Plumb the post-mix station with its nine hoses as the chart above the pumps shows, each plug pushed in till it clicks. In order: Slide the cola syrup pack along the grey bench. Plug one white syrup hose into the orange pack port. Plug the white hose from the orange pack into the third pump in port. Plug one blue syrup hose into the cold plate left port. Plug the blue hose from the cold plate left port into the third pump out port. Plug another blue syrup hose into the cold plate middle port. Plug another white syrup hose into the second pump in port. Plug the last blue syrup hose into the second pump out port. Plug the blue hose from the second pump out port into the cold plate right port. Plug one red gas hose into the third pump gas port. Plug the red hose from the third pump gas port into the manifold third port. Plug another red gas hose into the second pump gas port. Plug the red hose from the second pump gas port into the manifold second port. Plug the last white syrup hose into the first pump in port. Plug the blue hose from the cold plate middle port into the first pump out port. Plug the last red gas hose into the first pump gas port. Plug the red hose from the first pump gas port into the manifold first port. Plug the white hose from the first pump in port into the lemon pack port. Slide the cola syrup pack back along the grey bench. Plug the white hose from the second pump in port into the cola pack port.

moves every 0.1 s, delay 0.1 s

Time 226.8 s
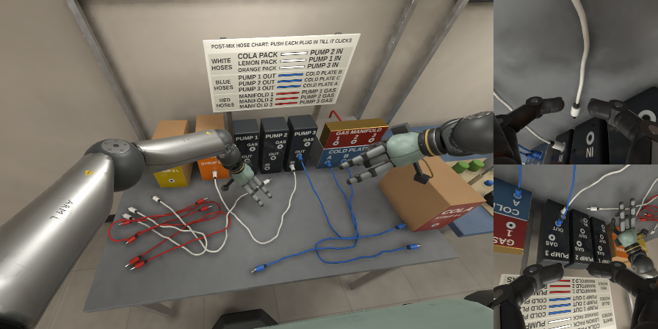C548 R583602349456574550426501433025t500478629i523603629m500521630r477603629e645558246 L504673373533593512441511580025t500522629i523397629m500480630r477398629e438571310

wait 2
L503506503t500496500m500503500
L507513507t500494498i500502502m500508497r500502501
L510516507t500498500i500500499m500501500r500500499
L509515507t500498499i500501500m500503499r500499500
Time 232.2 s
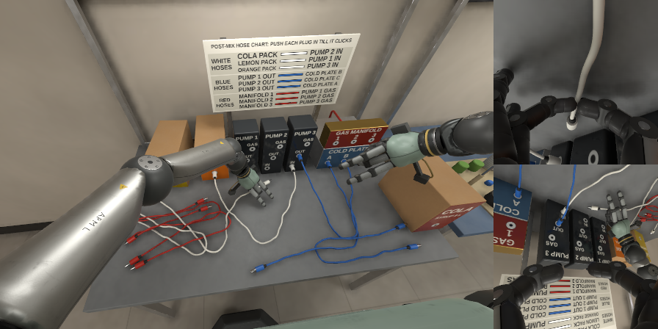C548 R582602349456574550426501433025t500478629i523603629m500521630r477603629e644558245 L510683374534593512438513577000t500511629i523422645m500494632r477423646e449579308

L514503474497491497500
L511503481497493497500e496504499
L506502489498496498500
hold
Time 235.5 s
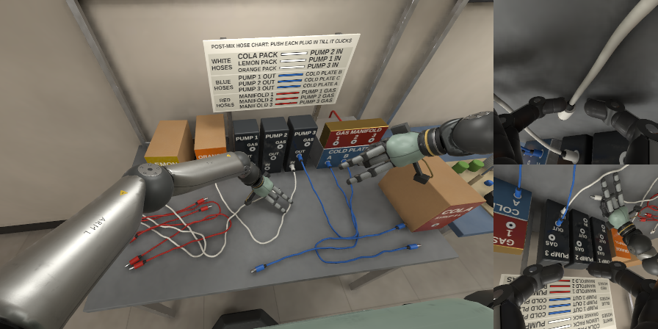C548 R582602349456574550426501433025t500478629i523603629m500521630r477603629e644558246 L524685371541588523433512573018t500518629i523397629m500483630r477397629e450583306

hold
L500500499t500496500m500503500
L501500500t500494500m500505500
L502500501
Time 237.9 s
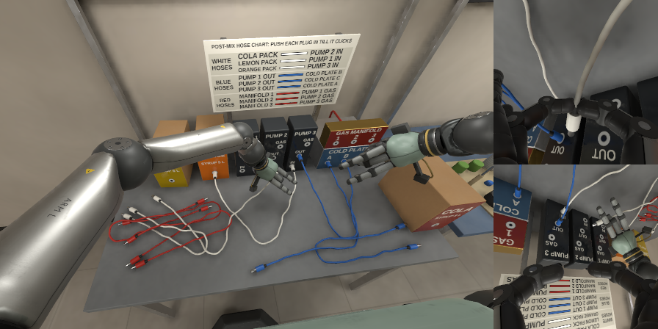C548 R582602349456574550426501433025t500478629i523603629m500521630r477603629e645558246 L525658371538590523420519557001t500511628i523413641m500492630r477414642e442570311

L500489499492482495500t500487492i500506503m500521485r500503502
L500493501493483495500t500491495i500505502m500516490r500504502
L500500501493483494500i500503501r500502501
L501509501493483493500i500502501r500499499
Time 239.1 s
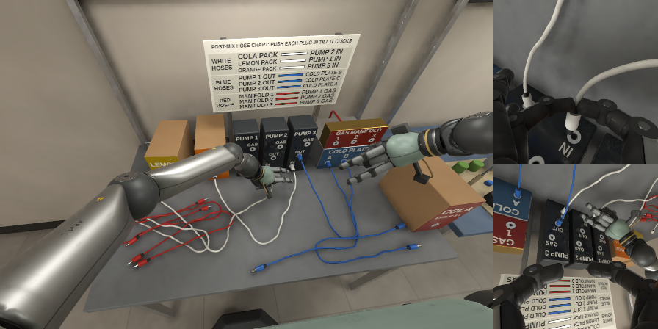C548 R583602349456574550426501433025t500478629i523603629m500521630r477603629e645558246 L527674376547583530416553486001t500511628i523423645m500492631r477422645e442589304

Lt500488492i500502501m500520486r500502500
L499498499t500490494i500501501m500517489
Li500501500r500500501
Lr500499500
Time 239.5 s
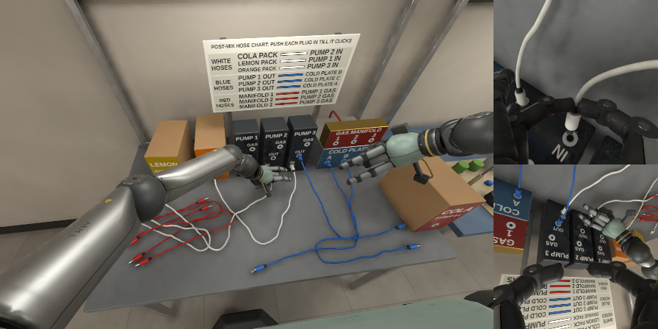C548 R582602349456574550426501433025t500478629i523603629m500521630r477603629e644558246 L526676379548582531417554485001t500511628i523423646m500492631r477424645e445590304

hold
L500499499
L501499499
L500499499
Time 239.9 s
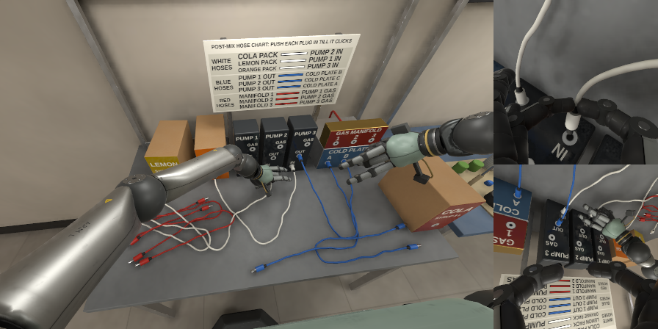C548 R582602349456574550426501433025t500478629i523603629m500521630r477603629e645558246 L526676379548582531417554485001t500511629i523424645m500492631r477423646e445590304

hold
Lt500489493i500499500m500518487r500499500
Lm500518488
L498499498t500490494m500517489 B500499500
L496499498 B500497500
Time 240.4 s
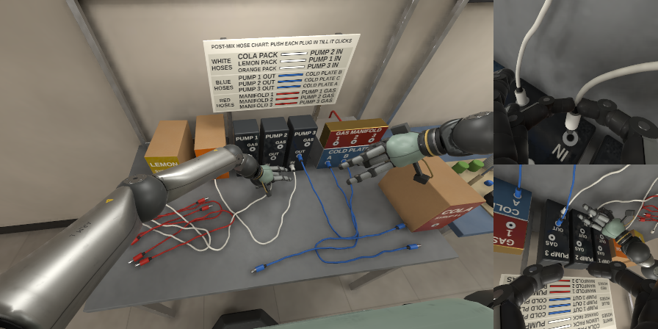C548 R582602349456574550426501433025t500478629i523603629m500521630r477603629e645558246 L526676379548582531417554485001t500511629i523423645m500492631r477422645e445590304

L493499498 B500494500
L491499498 B500491500
L488499497 B500488500
L487499497 B500486500
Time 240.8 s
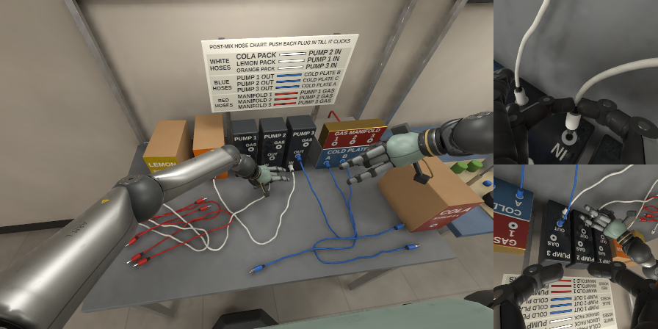C548 R583602349456574550426501433025t500478629i523603629m500521630r477603629e645558246 L524676379548582531417554485001t500511629i523423645m500492631r477422645e443590304

L486499497 B500486500
L486499497 B500487500
L486498497t500488492m500520486 B500488500
L487498498t500486491m500523483e493497502 B500489500
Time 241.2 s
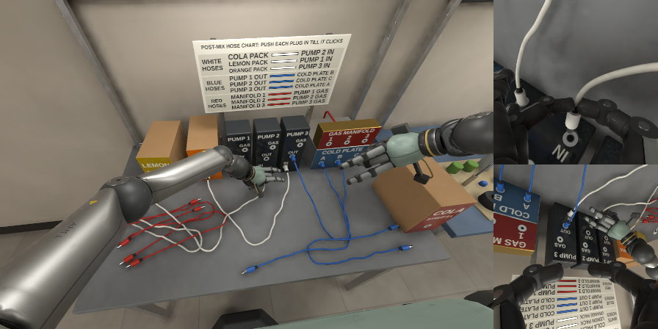C548 R582603349456574550426501433025t500478629i523603629m500521630r477603629e644558246 L518676378548582531417554485002t500511629i523423645m500492631r477422645e435590303

L491499498t500488492m500520486r500501500 B500492500
L495499498t500490494m500517489 B500495500
hold
hold
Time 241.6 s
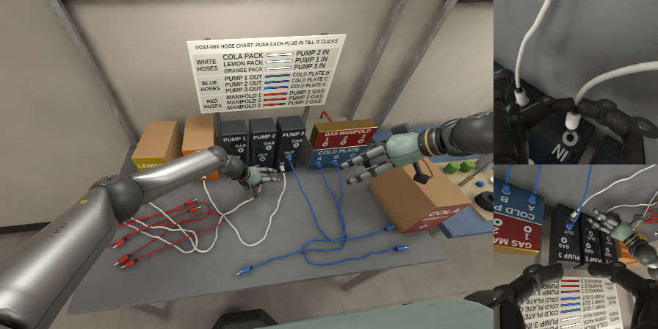C548 R582602349456574550426501433025t500478629i523603629m500521630r477603629e644558246 L514676377548582531417554485001t500511629i523423645m500492631r477423646e432590303

L498499500r500499500
L498499505498500500500
L498498510496500499500
L499497511495500499500t500488493m500518487
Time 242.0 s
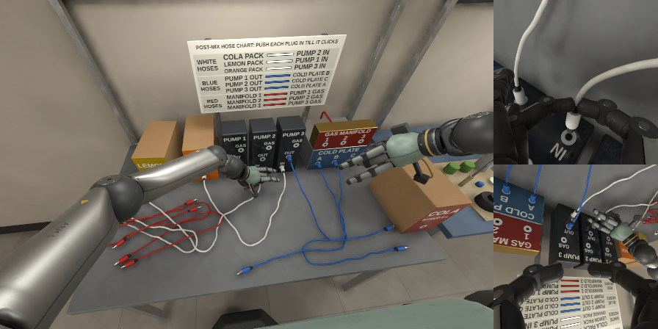C548 R583602349456574550426501433025t500478629i523603629m500521630r477603629e645558246 L514676379548583530417554484002t500511629i523423645m500492631r477422645e434589304

L498498510t500486491m500521484
L497498508499500500500t500485489m500524481
L497498506t500485490m500524482
L498498505502500500500t500488493i500502501m500519487r500501500
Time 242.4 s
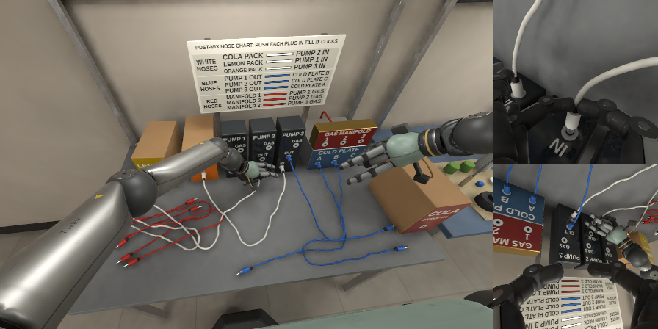C548 R582602349456574550426501433025t500478629i523603629m500521630r477603629e644558245 L513676383549584526418554482001t500511629i523423645m500492631r477422646e441587305

L499499504505501501500t500490494i500501500m500517489
L498499504507501501500t500489493m500519487
L497498504507502501500t500486491i500499500m500522484
L497498506505501500500t500484489m500524481r500499500
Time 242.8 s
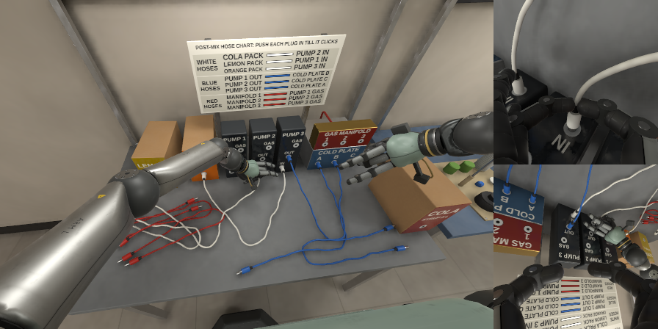C548 R582602349456574550426501433025t500478629i523603629m500521630r477603629e644558246 L513676385548583529417554486002t500511629i523424646m500492631r477423646e441587305

L496497509503500500500t500482487i500499500m500527478
L496497509t500481486m500529475
L496496511t500479483m500531471
L495496513t500479484
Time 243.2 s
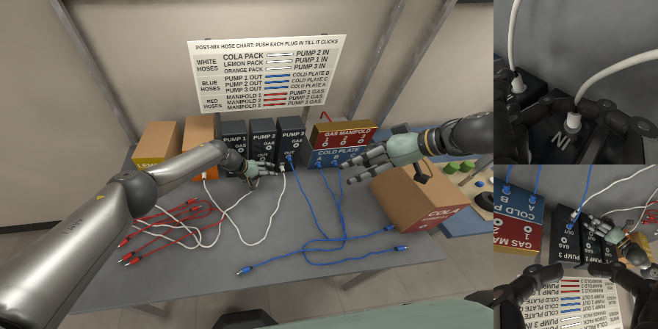C548 R583602349456574550426501433025t500478629i523603629m500521630r477603629e645558246 L513676387549582531416554489001t500511629i523423646m500492631r477422646e441587305

L493495515
L494496512
L494496510
L495496507
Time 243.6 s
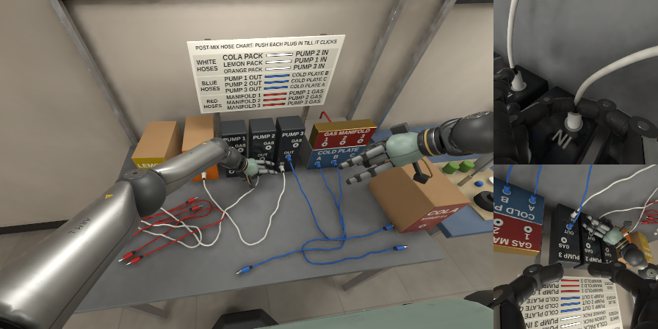C548 R582602350456574550426501433025t500478629i523603629m500521630r477603629e644558247 L513676389549582531416554490001t500510629i523423646m500492631r477422646e445587306

L497497503
L498497500
L498497499
hold
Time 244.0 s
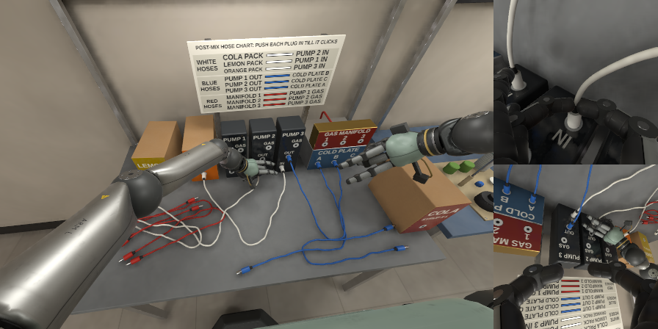C548 R582602349456574550426501433025t500478629i523603629m500521630r477603629e644558246 L513676389548581532416554489001t500510629i523423646m500492631r477422646e443587305

L497497501
hold
hold
hold
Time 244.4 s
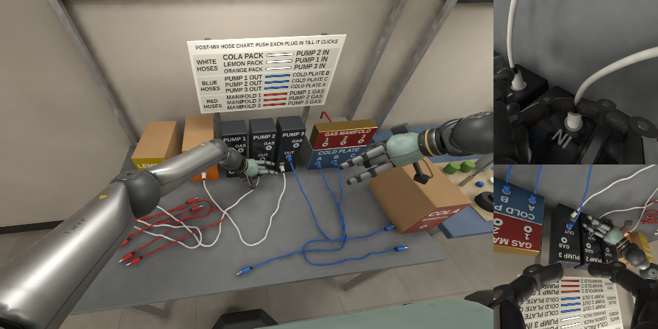C548 R582602349456574550426501433025t500478629i523603629m500521630r477603629e644558246 L513676388548581532416554489001t500510629i523423646m500492631r477422646e442587305

hold
L498498501t500480484i500499499m500531472r500499499
L498498500500500500500t500486489i500493496m500523481r500493496
Lt500500497i500484491m500505494r500486492
Lt500511501i500483490m500490499r500482489
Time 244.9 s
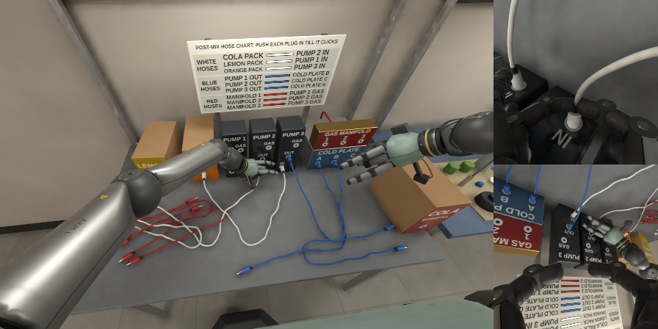C548 R582602349456574550426501433025t500478629i523603629m500521630r477603629e645558246 L513676388549582531416554489001t500510629i523420644m500492631r477419644e443587305

Lt500513502i500486491m500487500r500483489
L498498498t500513502i500489492m500486501r500487490
L496494492t500506500i500491493m500493501
L494489487t500502499m500498500
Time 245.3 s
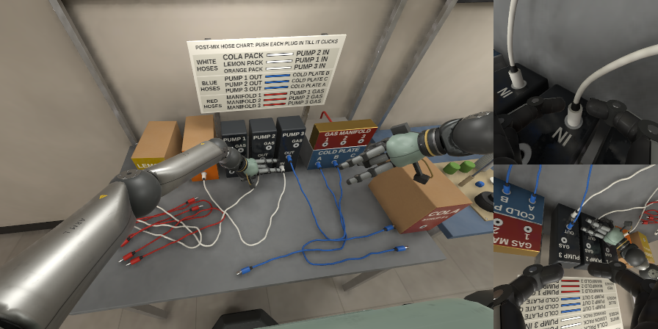C548 R582602349456574550426501433025t500478629i523603629m500521630r477603629e645558245 L513676388549582532416554489025t500522630i523402633m500479631r477400631e443587305

L491485483m500501500
L491483482r500498498
L491485484
L494489488
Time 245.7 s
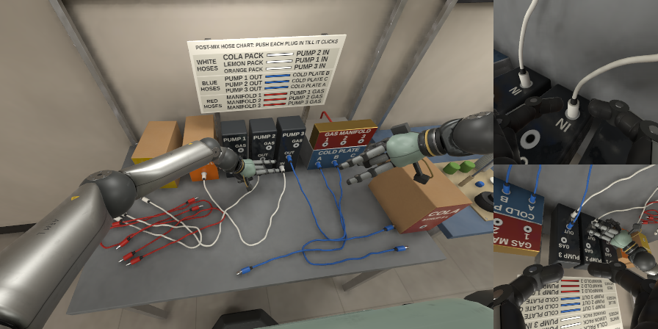C548 R583602349456574550426501433025t500478629i523603629m500521630r477603629e645558246 L509670382548581532416554489026t500523629i523398629m500479631r477402633e429587304

L497494493r500498498
hold
hold
hold
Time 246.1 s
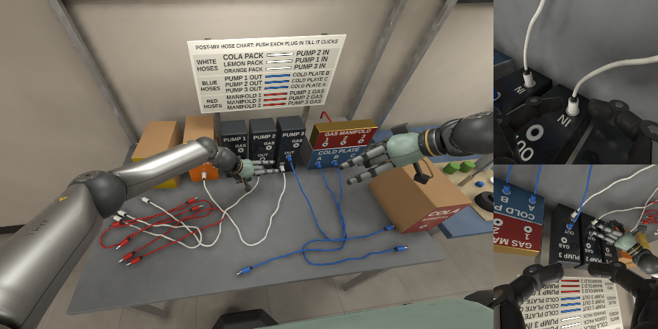C548 R583602349456574550426501433025t500478629i523603629m500521630r477603629e645558246 L508668380548581532416554489026t500523629i523398629m500479631r477404635e424586304

R505505500499504500500 L494490491
R512512502497509500500 L486479484501501501500
R517517502495513500500 L477470481502502503500e467484497
R520520502495515499500 L472464480502502504500e465479496
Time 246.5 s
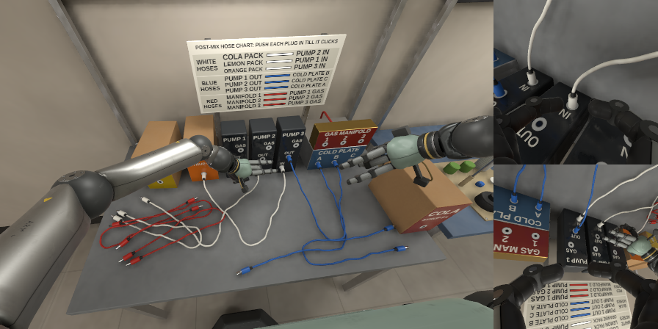C548 R586606350460576552420499440025t500478629i523603629m500521630r477603629e645558245 L505662375548582532416553490026t500523629i523398629m500479631r477404635e418585303

R521523501495517499500 L467461481502503505500e465477494
R520523500495518500500 L465461482502504505500e467476493
R519522498495518500500 L464462484502504505500
R518521497496518500500 L461464484503504506500
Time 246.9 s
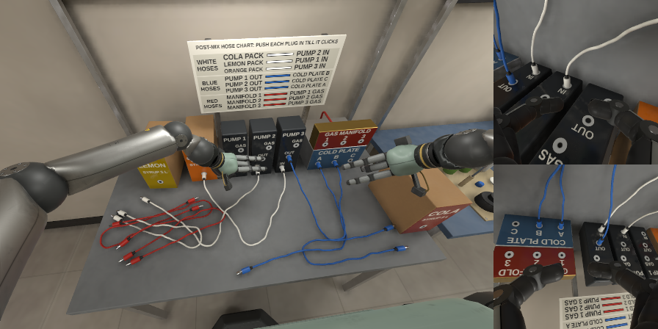C548 R596616351473580553408494462025t500478629i523603629m500521630r477603629e645558245 L491646368543584533412547496026t500523629i523398629m500479631r477404635e403576300

R516520495497518500500 L459467484503504506500
R515521494497518500500 L457469483504505506500
R513520494497518500500 L456474482504505506500
R513520493496518500500 L454479481504505506500
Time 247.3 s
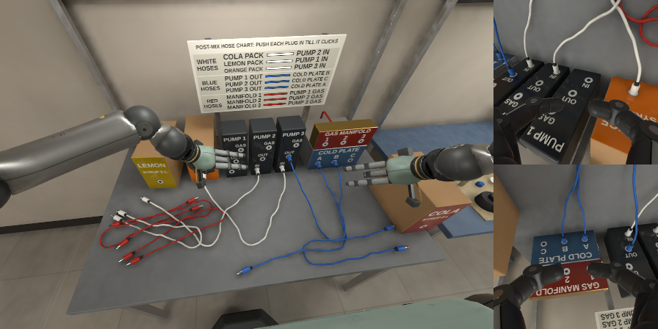C548 R604626350487583554401492489025t500478629i523603629m500521630r477603629e645559244 L473632361538585536408539505026t500523629i523398629m500479631r477404635e388566293

R513519492497518500500 L452484480505506505500e468485470
R512518491497518500500 L450486480505506505500
R511517490497518500500 L450485480506506505500
R510517490498518501500 L452484481506506505500
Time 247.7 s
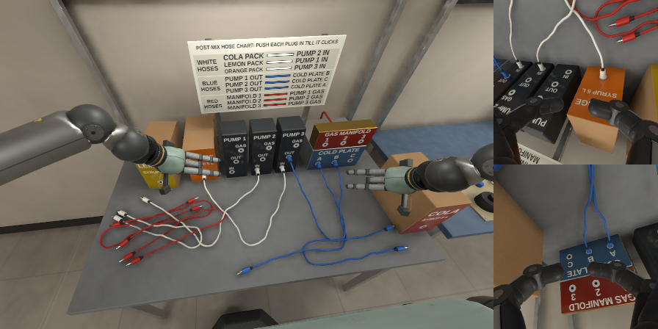C548 R610635347501586552402491516025t500478629i523603629m500521630r477603629e645558245 L453626353534585539406531515026t500523629i523398629m500479631r477404635e373561279

R510517490498518501500 L452482482506506505500
R510516489498518500500 L453482482506506504500
R509516489498518500500 L452483481506506504500
R509516489498518501500 L451484480506506504500
